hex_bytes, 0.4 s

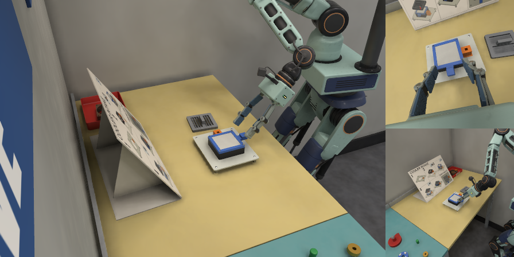R 160 649 935, -63 73 -25, -36 0 93, 68. Base. Camera 741, -1 57 82, 100 2 0

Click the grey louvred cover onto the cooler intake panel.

933B5F86B7A67EA860822800800800
